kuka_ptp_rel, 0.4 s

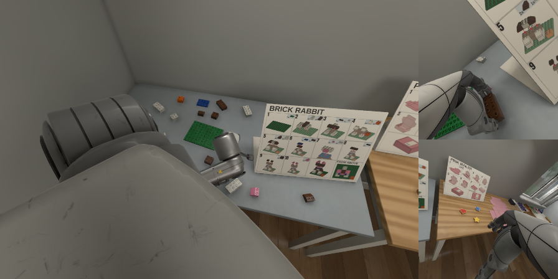R joints 23 46 -4 125 40 -100 34, 588 -382 354, 0 0 -100, 100 -2 0, 104, tips 9 -10 133, 25 112 135, 7 113 135, -11 113 131. L joints -15 13 -13 115 -19 -75 54, 427 362 39, 0 0 -100, -77 -64 0, 57, tips 13 -14 134, 26 -87 135, 7 -87 135, -11 -46 60. Torso joints 829. Base. Head 55 55. Camera 95 58 766, 33 47 -82, 82 -57 0

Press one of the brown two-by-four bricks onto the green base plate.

L: PTP_REL {A1 -2.13, A2 7.60, A3 6.95, A4 1.55, A5 11.31, A6 3.61, A7 -5.30}
L: GRIP(42.4)
